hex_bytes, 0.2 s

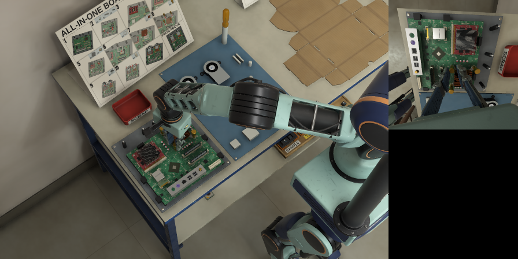R -86 1448 720, -1 100 1, -82 -1 58, 23. Base. Camera 1521, -2 88 47, 100 2 0

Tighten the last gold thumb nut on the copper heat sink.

8017FD8057FB7F967AD6B800800800
